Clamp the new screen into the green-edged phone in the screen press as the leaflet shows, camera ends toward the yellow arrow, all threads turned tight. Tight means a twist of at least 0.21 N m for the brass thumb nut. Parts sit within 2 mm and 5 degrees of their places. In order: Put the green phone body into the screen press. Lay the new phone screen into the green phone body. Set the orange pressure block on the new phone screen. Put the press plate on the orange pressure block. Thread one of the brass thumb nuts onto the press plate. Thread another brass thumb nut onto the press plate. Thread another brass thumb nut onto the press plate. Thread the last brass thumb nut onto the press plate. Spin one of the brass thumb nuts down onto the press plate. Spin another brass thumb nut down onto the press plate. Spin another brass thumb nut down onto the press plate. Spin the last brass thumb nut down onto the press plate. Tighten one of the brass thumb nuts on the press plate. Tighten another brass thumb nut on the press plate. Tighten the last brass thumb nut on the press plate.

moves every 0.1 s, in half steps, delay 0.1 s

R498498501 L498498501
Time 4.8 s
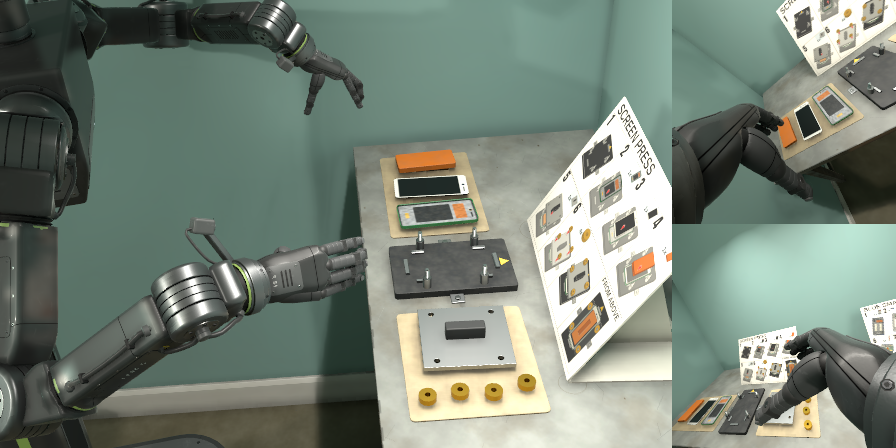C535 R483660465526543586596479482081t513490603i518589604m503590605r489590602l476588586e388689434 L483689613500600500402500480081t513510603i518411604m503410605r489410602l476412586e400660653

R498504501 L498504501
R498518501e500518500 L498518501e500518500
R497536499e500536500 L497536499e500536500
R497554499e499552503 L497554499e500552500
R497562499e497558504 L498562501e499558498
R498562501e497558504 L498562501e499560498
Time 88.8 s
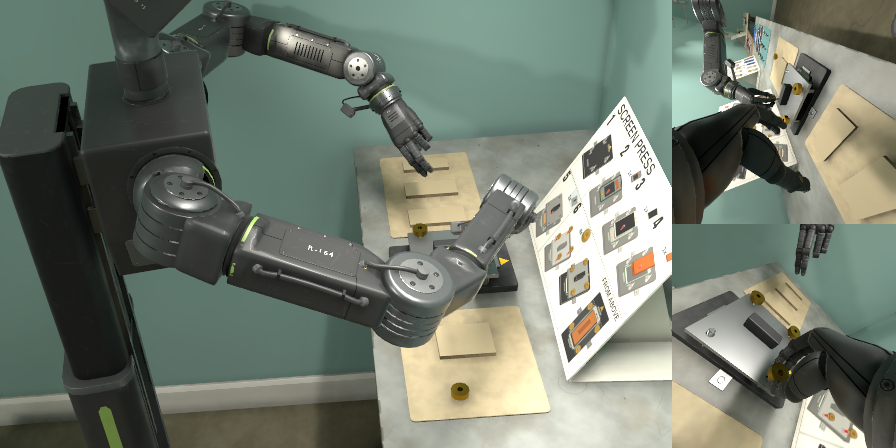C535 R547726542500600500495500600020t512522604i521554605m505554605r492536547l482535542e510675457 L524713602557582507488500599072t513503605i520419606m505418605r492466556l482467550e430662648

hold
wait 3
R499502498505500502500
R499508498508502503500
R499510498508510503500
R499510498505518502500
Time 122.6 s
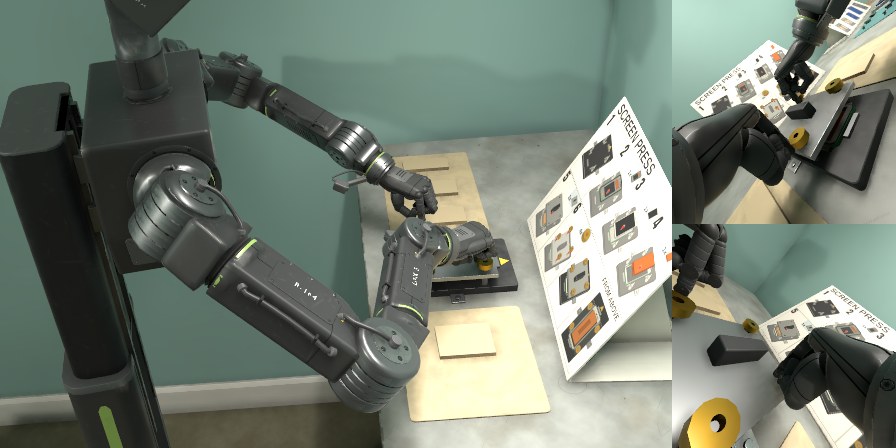C535 R546730545534591525571458556000t518537567i515539604m505536563r491534556l481532550e498692447 L524731571535591477423542548000t518463568i515462604m505464562r491467556l481468550e434687638

R518496445i499501500 L455496455i499498501e482522491
R490496432 L433498480e457504507
R458498447i500496499 L436496514i500503499
R437498479i500496499 L456496543
R447500523i501496499 L498498556
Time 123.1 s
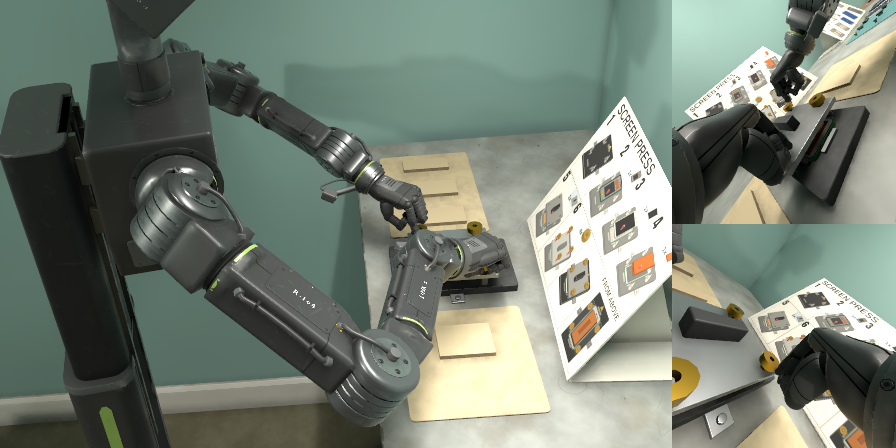C535 R545730535534590526572457555000t518537567i514542605m505536563r491534556l481532550e495691439 L515731566535591477423542549000t518463568i514456606m505464562r491467556l481468550e428688639

R473502555e511514541 L536500554i500505498
R512502563 L559502517i500501500
R541500545 L559500479i500499500
R550498508 L528498452
R545496473i500501500 L491498442i500499501
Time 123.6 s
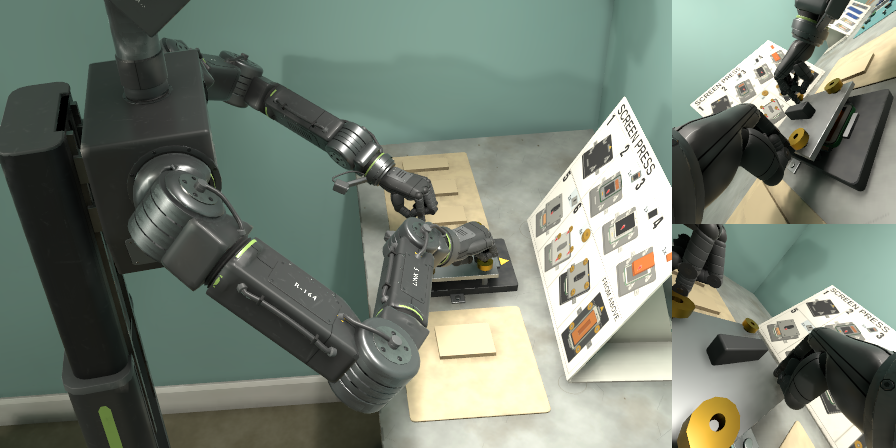C535 R546730545533591525571458556000t518537567i515538604m505536563r491534556l481532550e498692447 L524731570535591478423542548000t518463568i515463604m505464562r491467556l481468550e434686638

R518496445i499503501 L455496455i499496502
R490496432 L433498478
R457498445 L438496514i500503499
R438498476i501492498 L456498543i501507498
R447500523i501492498e495512509 L498498556i501505499
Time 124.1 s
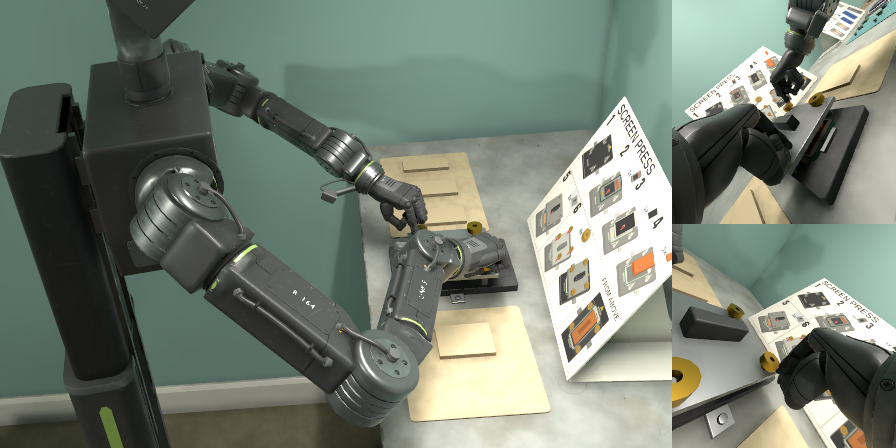C535 R545730535534590526571457555000t518537567i514542605m505536563r491534556l481532550e495691439 L515731566535591477423542549000t518463568i514456606m505464562r491467556l481468550e428688639

R473502557i500497499 L538500553i500505498
R512502563i499500500 L564502514i500501500
R541500545i500501500 L569500477
R550498508 L549496464i500498501
R545496473
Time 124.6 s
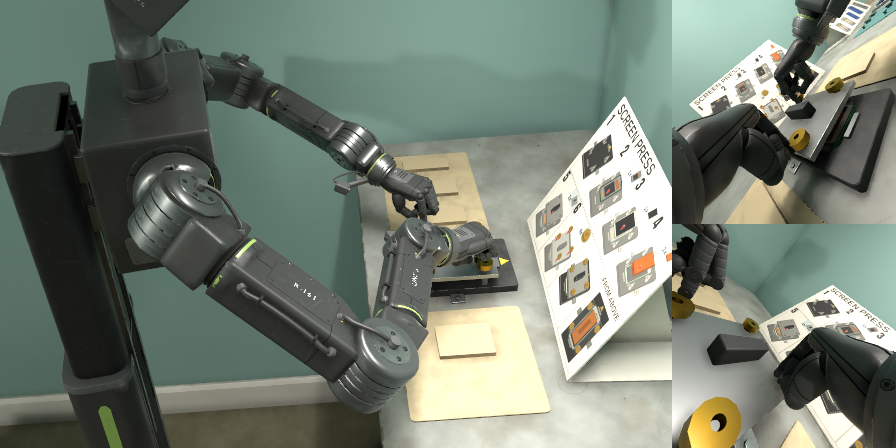C535 R546731545533591525571458556000t518537567i515537603m505536563r491534556l481532550e497693447 L525731570535591477423542548000t518463568i515462604m505464562r491467556l481468550e435686638

R520496444i500501501 Li500498501
R493496433i500498500
R460498452i500495499e482496451
R442500479
R447500500i501491498
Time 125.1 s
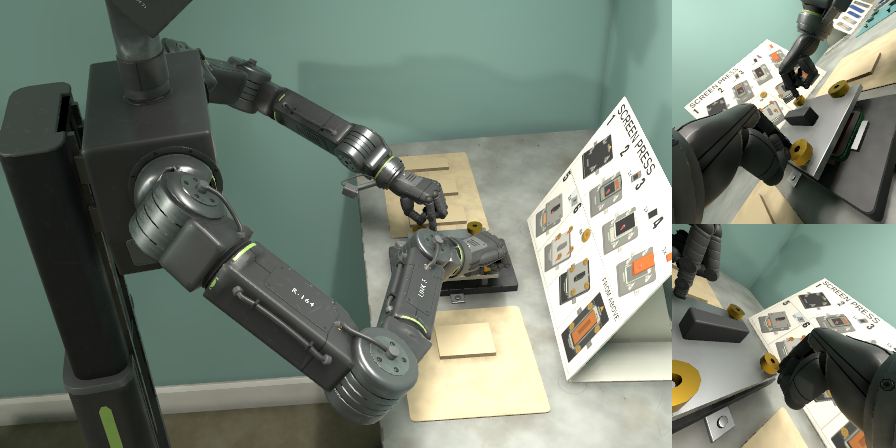C535 R546730536534590525572457555000t518537567i513547606m505536563r491534556l481532550e495691439 L527731568535591478423542549000t518463568i515460605m505464562r491467556l481468550e437687637

Ri501491497
Ri501494498
Ri500501500
Ri499503501
Ri500501500
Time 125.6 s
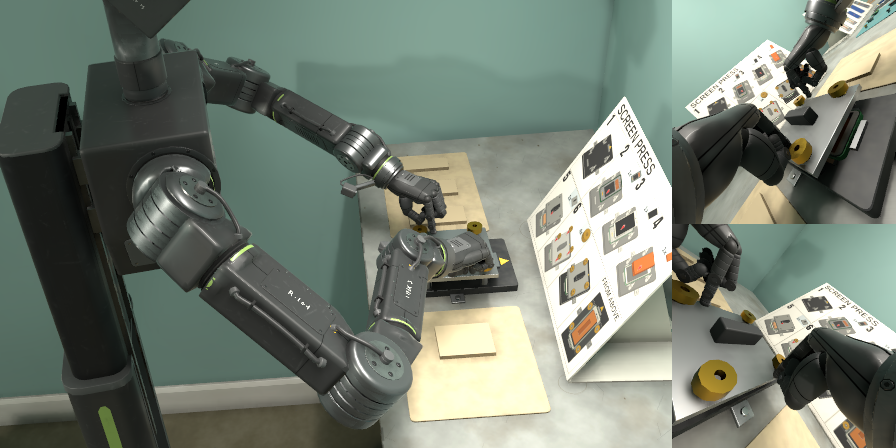C535 R542730538534591525571458556000t517537567i515538604m505536563r491534556l481532550e494692439 L526731569535591478423542548000t518463568i515460605m505464562r491467556l481468550e437688637

Ri500501501
hold
hold
Ri499502501
hold
hold
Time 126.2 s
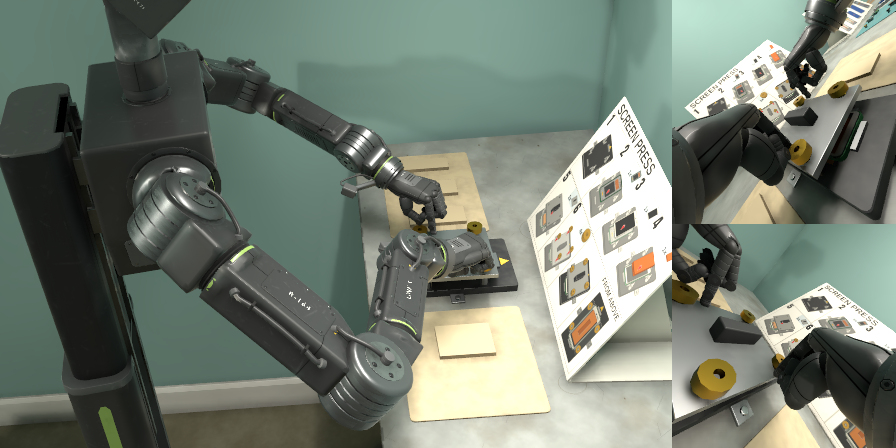C535 R542730537534591526571458556000t518537567i514540605m505536563r491534556l481532550e494692439 L526731569535591478423542548000t518463568i515460605m505464562r491467556l481468550e437688637

R497498521 L481500482
R497498541 L461500469
R517498551 L441500472
R537498542 L430500493
R549496510i500502501 L442500523i500504499
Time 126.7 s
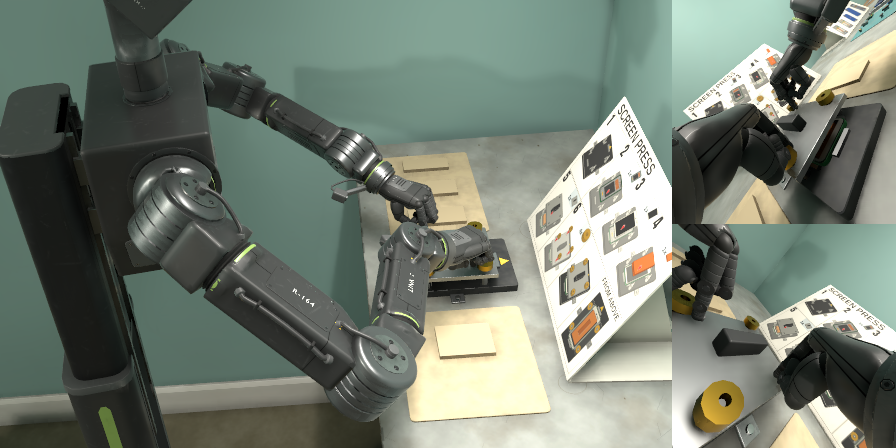C535 R544730544534591526571458556000t517537567i515536603m505536563r491534556l481532550e497693446 L519731565536591478423542548000t518463568i514454606m505464562r491467556l481468550e432690637

R548498475i500502501 L463500548i500505499
R526498446i499503501e497478460 L486500546i500505498
R500500429i499502501 L498500529i500504499
R464500442i500497499 Li500499500
R440500471i501495499 Li500499500
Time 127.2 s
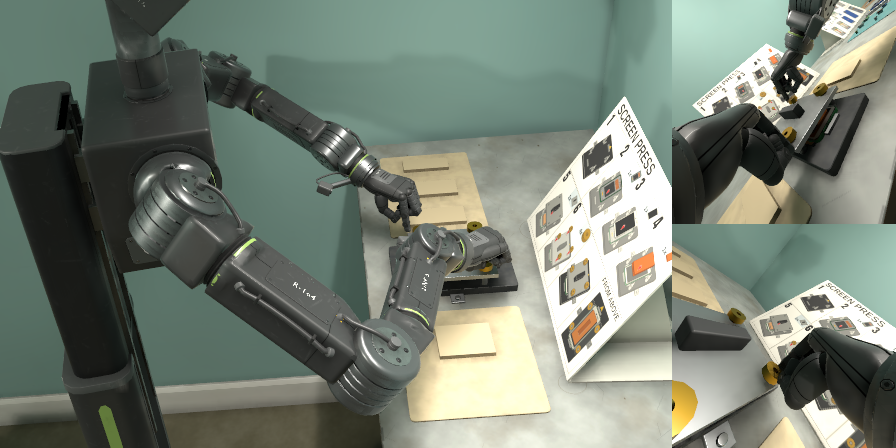C535 R548730537534591525572458555000t518537567i513550607m505536563r491534556l481532550e496691440 L516731572535591477423542548000t518463568i515462604m505464562r491467556l481468550e426685640

R444498517i501492498 Li500498501
R467500553i501493498 Li500501500
R505500564i501494498 Li500501500
R538502548i500497499e525496550 Li499500500
R552500511i500498499 Li500499500
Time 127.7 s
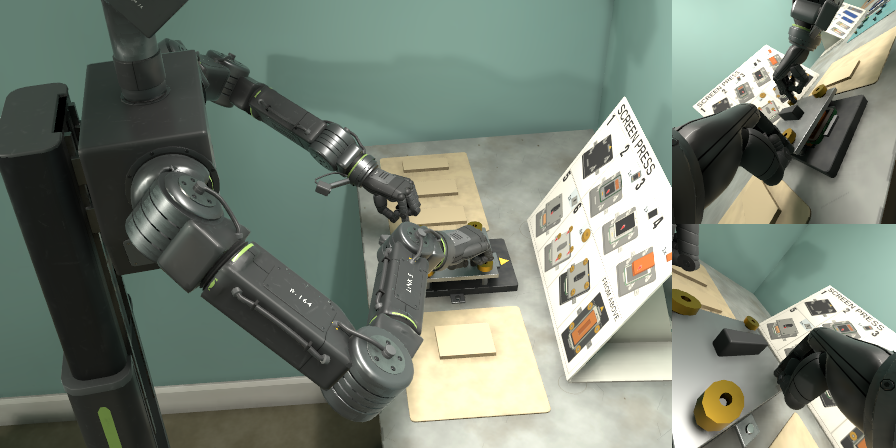C535 R544730544534591525571458556000t518537567i515537603m505536563r491534556l481532550e496694446 L515731572535591477423542548000t518463568i515461604m505464562r491467556l481468550e426685640

R547498474
R520498444i500502501
R491498434 Li500501500
R460498448i501497499
R441498477i500494498 Li500501500
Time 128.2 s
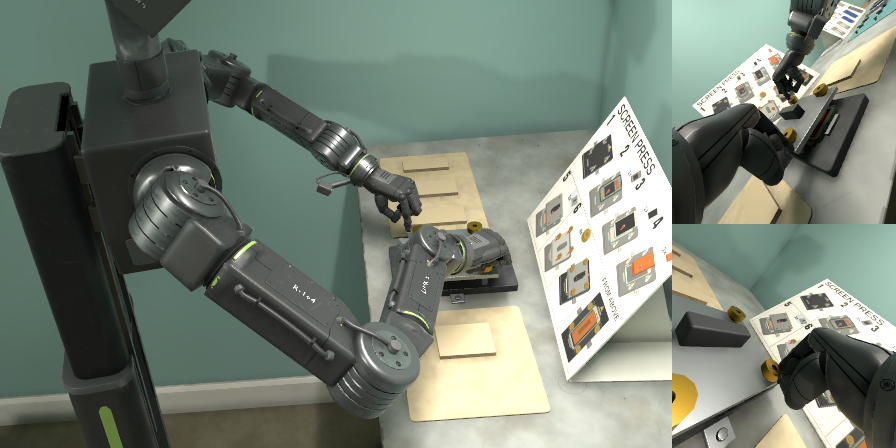C535 R548731537534591525572458555000t518537567i514545606m505536563r491534556l481532550e496691440 L515731572535591478423542548000t518463568i515461604m505464562r491467556l481468550e426685640

R447498518i500494498 Li500499500
R469500552e510514540
R508500560i500499500
R537500547
R551498509i500501501 Li500499500
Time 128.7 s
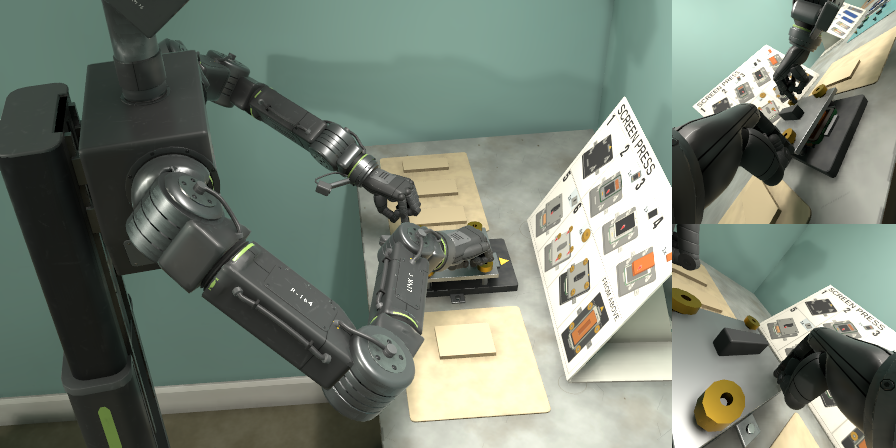C535 R544731544534591525571458556000t518537567i515537603m505536563r491534556l481532550e497693446 L515731572535591478423542548000t518463568i515462604m505464562r491467556l481468550e426685640

R545498474
R523498445 Li500499500
R496498429i499502501 Li500499500
R462498447
R442500476i501492498 Li500499500
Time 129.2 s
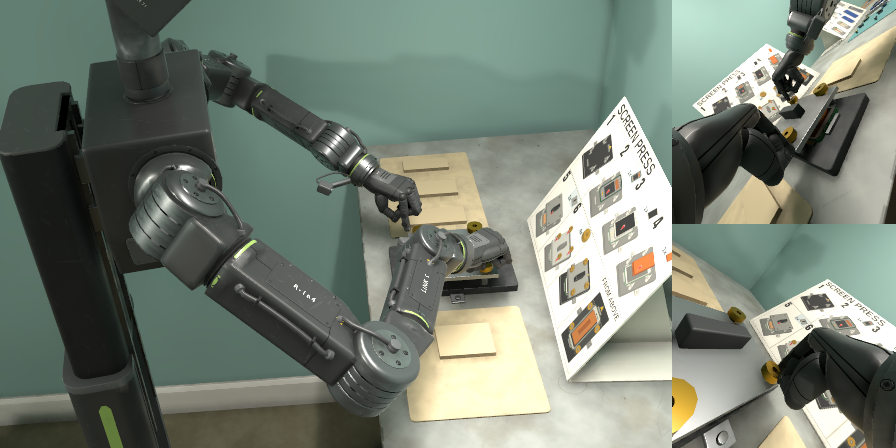C535 R548731537534591525572458555000t518537567i513549607m505536563r491534556l481532550e496691440 L515731572535591478423542548000t518463568i515463604m505464562r491467556l481468550e426685640

R448498498i502490497
Ri502485496 Li500499500
R472498511i503481495
Ri504478494
Ri504476494
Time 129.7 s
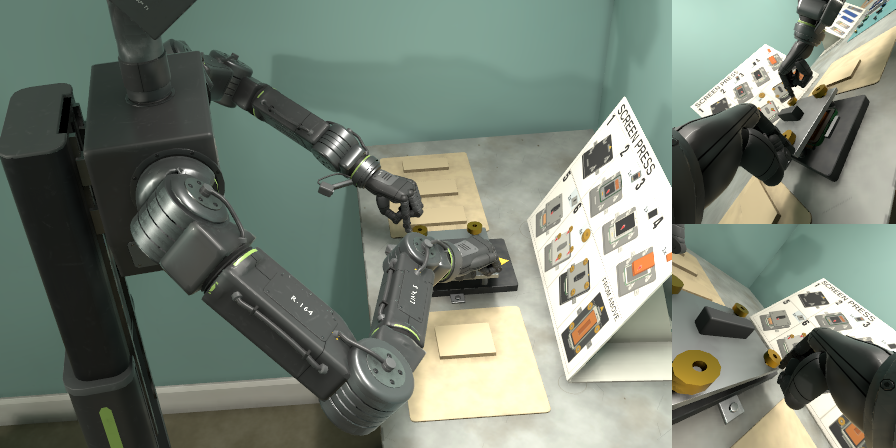C535 R544731535535591525573457554000t518537567i512555608m505536563r491534556l481532550e494693439 L516731571535591478423542549000t518463568i515463603m505464562r491467556l481468550e426685640

Ri504476493 Li500499500
Ri504476493
Ri504476492
Ri504475491 L492498506
Ri504477492 L488498508
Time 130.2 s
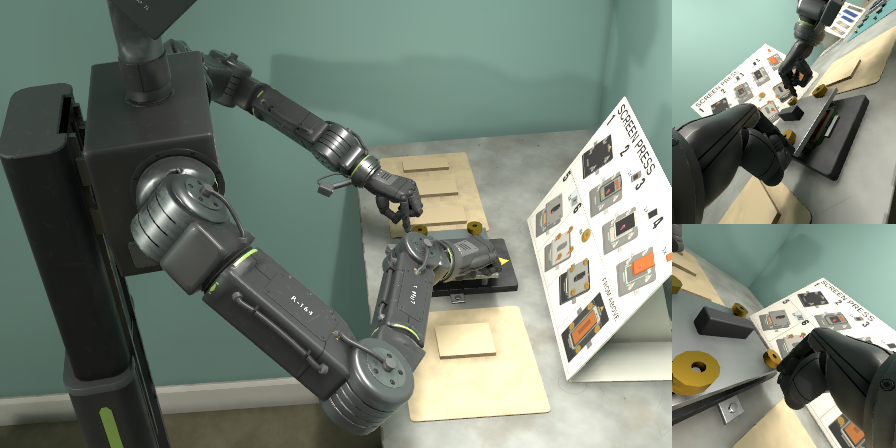C535 R545731535535590524573457554000t518537567i513549607m505536563r491534556l481532550e494693439 L516731571535591478423542549000t518463568i515463603m505464562r491467556l481468550e426685640

Ri504477491
Ri500497498
Ri499506502
Ri499506503
R501500497i499505502
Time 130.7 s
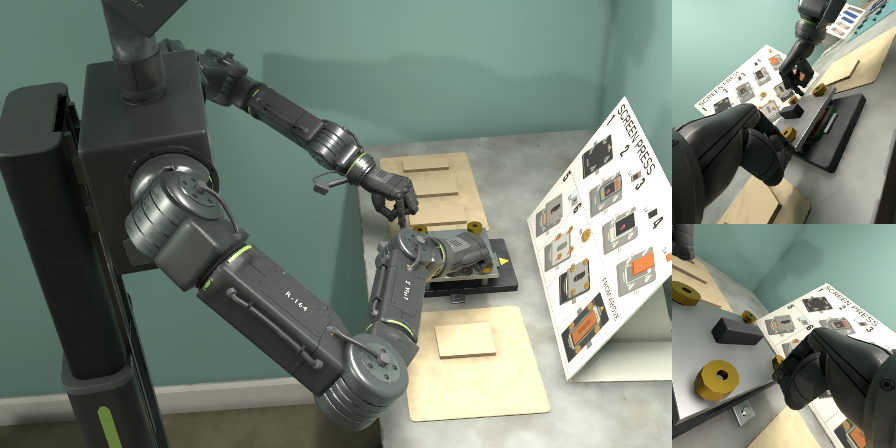C535 R542731538534591526571458556000t517537567i515537603m505536563r491534556l481532550e494693439 L514731572535591478423542548000t518463568i515463603m505464562r491467556l481468550e425685641

Ri500502501e504494500 L497498499
Ri500502501
Ri500501501
Ri499502501
hold
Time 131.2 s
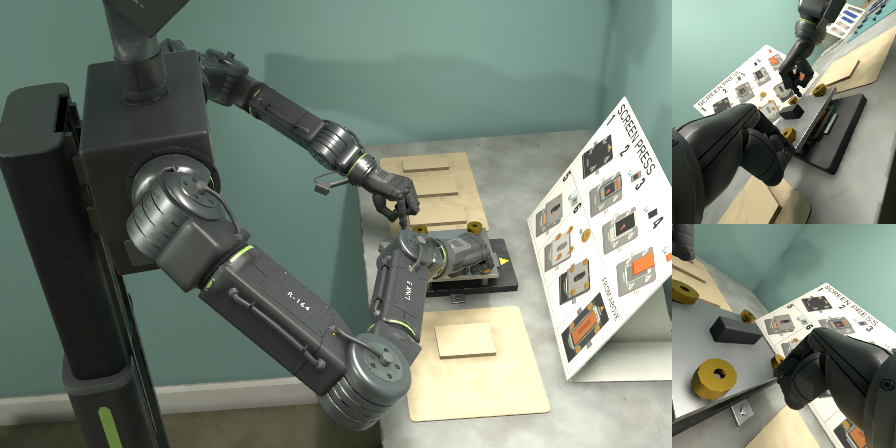C535 R542731537534591526571458556000t517537567i515539604m505536563r491534556l481532550e494692439 L514731572535591478423542548000t518463568i515463603m505464562r491467556l481468550e426685641

hold
hold
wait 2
L500500496
L501498493
L501498493
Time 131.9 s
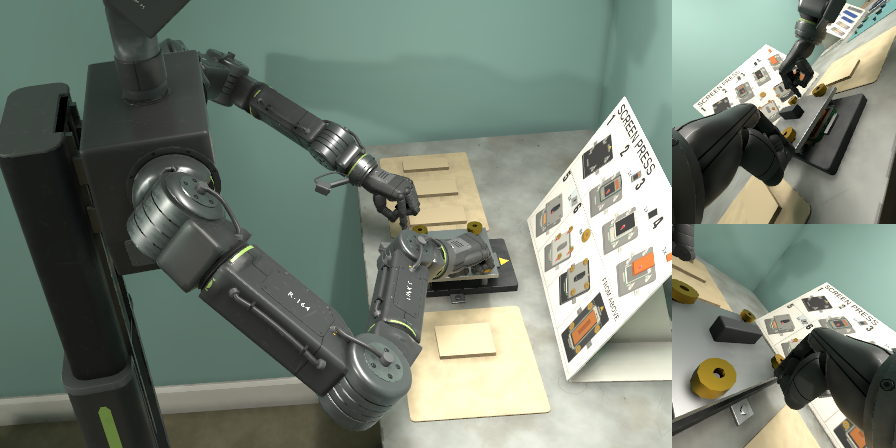C535 R542731537534591526571458556000t518537567i514540605m505536563r491534556l481532550e494692439 L515731572535591478423542548000t518463568i515463603m505464562r491467556l481468550e426685641

hold
hold
hold
L520498506
L543498511
L561498494
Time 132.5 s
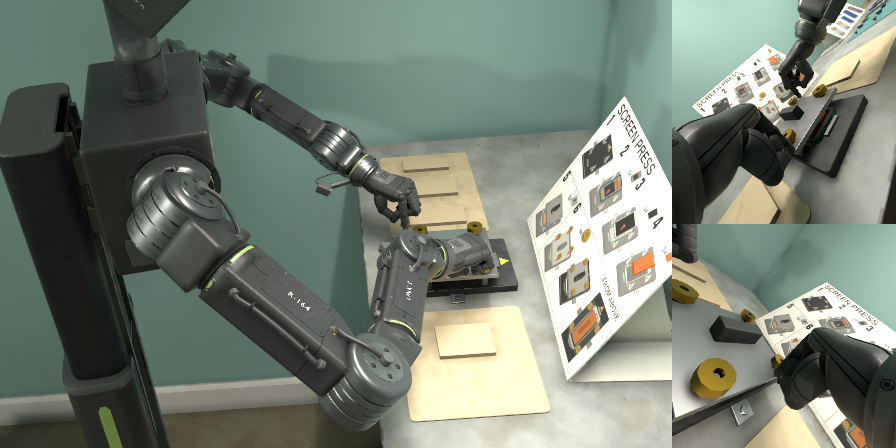C535 R541731537534591526571458556000t518537567i514540605m505536563r491534556l481532550e494692439 L516731572535591477423542548000t518463568i515463603m505464562r491467556l481468550e428685640

L564498472
L548498466i499497501e553518477
Li499495502e534512484
hold
Li499497501
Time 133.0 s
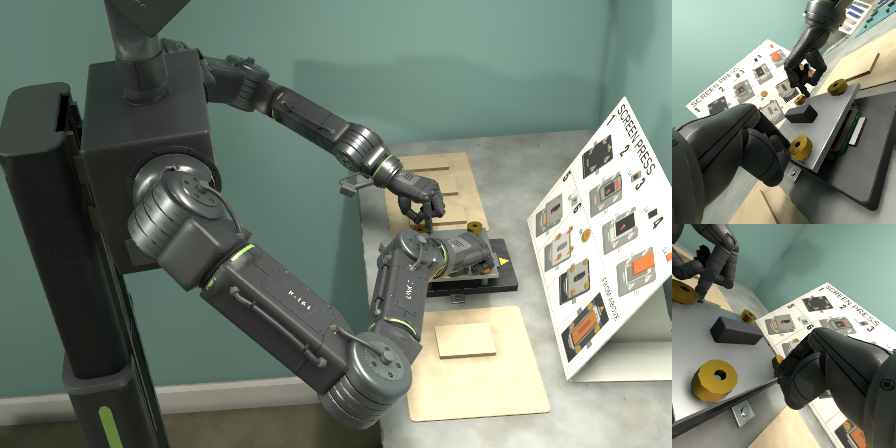C535 R542731537534591525572458556000t518537567i514540605m505536563r491534556l481532550e494692439 L526731569535591477423542549000t518463568i515462604m505464562r491467556l481468550e437687637

hold
hold
hold
hold
hold
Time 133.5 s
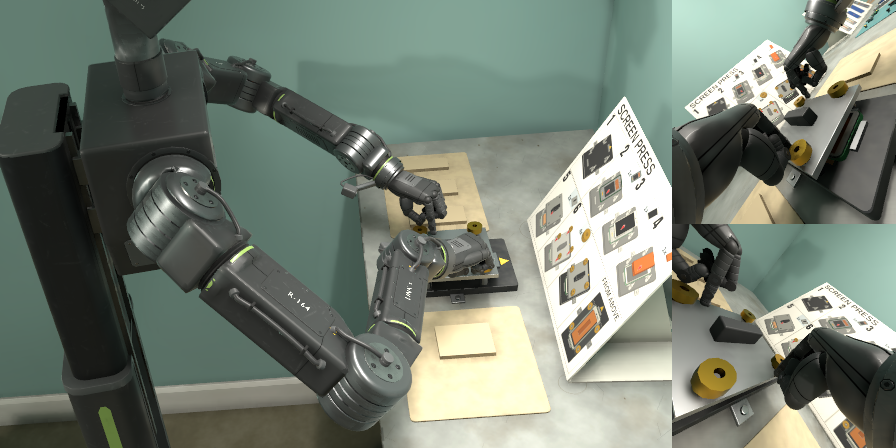C535 R542731537534591526571458556000t518537567i514540605m505536563r491534556l481532550e494692439 L526731568535591478423542548000t518463568i514460605m505464562r491467556l481468550e437687637

hold
R497494499496500506500 L499488498504500505500
R500490500489500514500 L501476497507500510500
R503482501481500525500 L501462497510500517500
R504476503474500534500 L501456497512500521500
R504468505467500542500 L499460498513500518500
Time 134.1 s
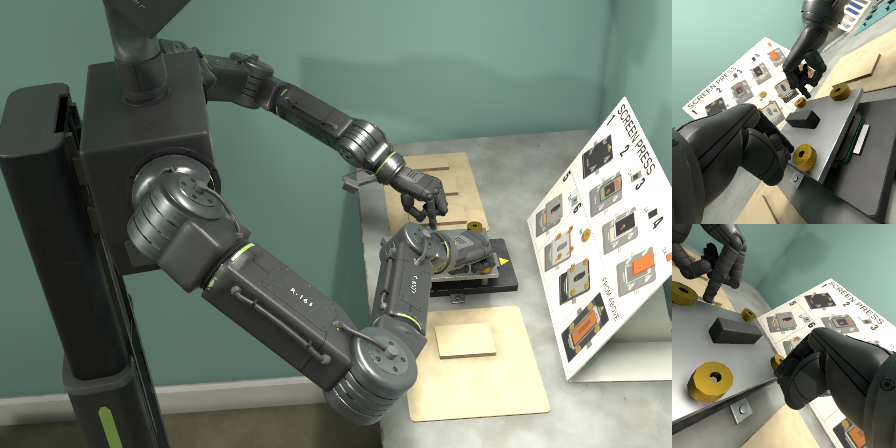C535 R542730537528594521574465557000t518537567i514540605m505536563r491534556l481532550e497690440 L527728568531593480421537549000t518463568i514460605m505464562r491467556l481468550e439685638

R504466503464500546500 L498468496509500515500
R502466504466500545500 L496478497
R502468504468500541500e542440551 L497488499
R499476503475498532500e529458544
R499482503483498521500e520470533
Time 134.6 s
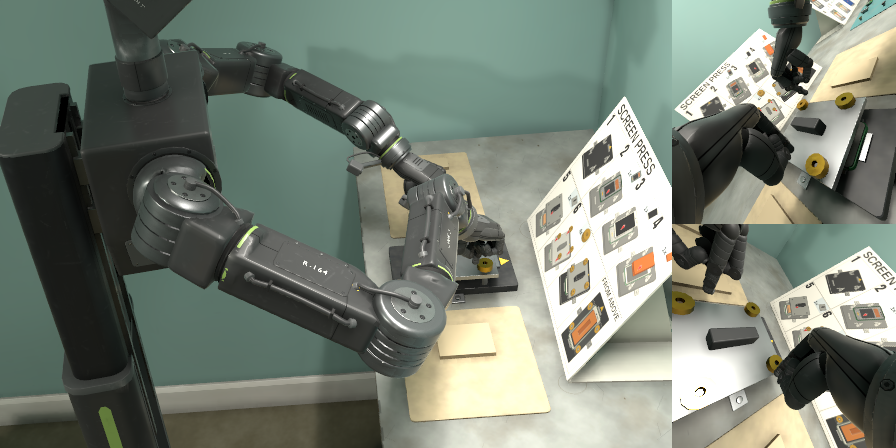C535 R542724538497600497579504561000t518537567i514540605m505536563r491534556l481532550e508676451 L526723568522597486418526551000t518463568i514460605m505464562r491467556l481468550e444680638

R498490501491500513500
hold
hold
hold
hold
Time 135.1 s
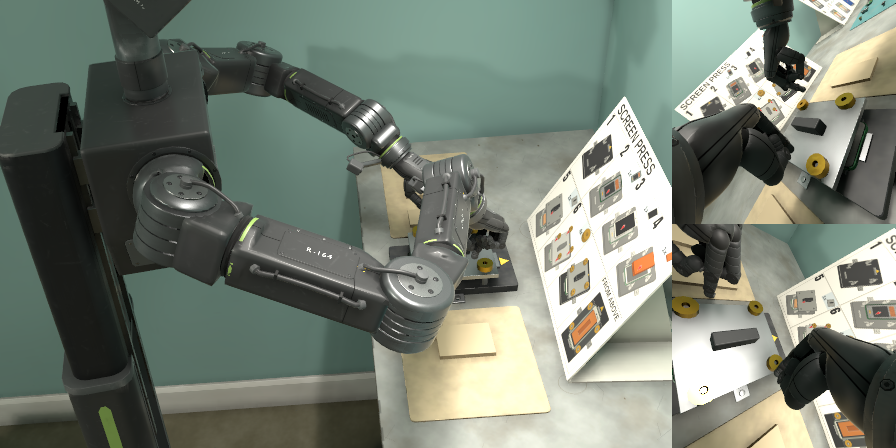C535 R542722538489599491578514561000t518537567i514540605m505536563r491534556l481532550e509674453 L526723569522597486418526551000t518463568i514460605m505464562r491467556l481468550e444680638

hold
Lt500500506i499492502m500500503
Lt498507525i500480504m499496519
Lt496527535i502464502m499477536l501500500
Lt496543528i503460498m500456537
Lt497538512i504472496m501456522
Lt499523500i504482496m501468506
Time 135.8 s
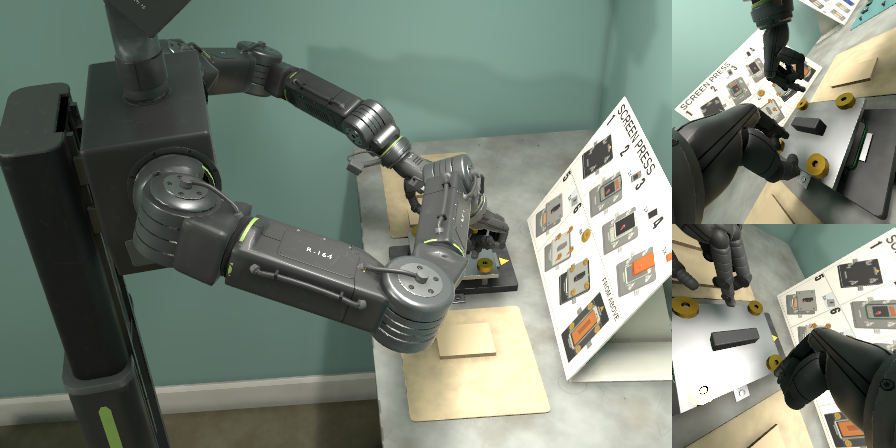C535 R542722538489599491578514561000t518537567i514540605m505536563r491534556l481532550e509674453 L526723569522597486418526551054t513495605i516424608m504433603r491467556l482468550e444680638

Lt500510498m501485500
Lt500505499i502494498
hold
Rt500500501i500501501 Lm500499500
Rt500500511i499511503m500500507
Rt498488529i500523504m499507523
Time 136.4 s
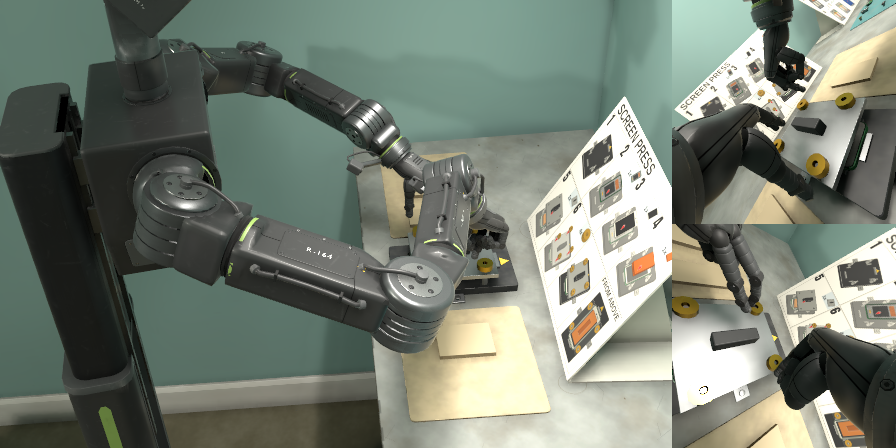C535 R542722538489599491578514561000t517537568i514541605m505536563r491534556l481532550e509674453 L526723569522597486418526551081t513511603i520413605m506411605r491467556l482468550e444680638

Rt496465535i504541501m499529538
Rt496455523i504534498m500548533l501500500
Rt498467508i505522497m501539518
Rt499483499i503512497m502525503
Rt499493498m501512499
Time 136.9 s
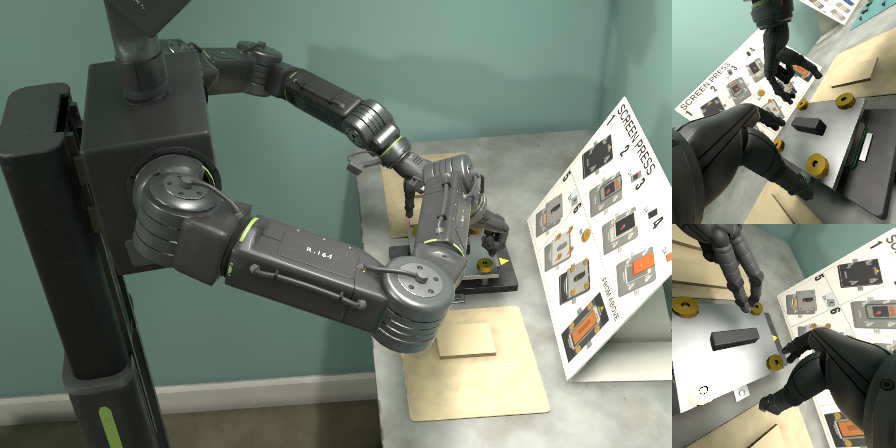C535 R542722538489599491578514561075t513495604i519585606m505581606r491534556l482532550e509674453 L526723569522597486418526551081t513511603i520413605m506410605r491467556l482468550e444680638

Ri501503499m500507500
hold
Rt500499500m500501500
hold
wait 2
R497498499502488499500t500507501i500498500m500498500 L496500497503490505500t500498501i500501500m500502500
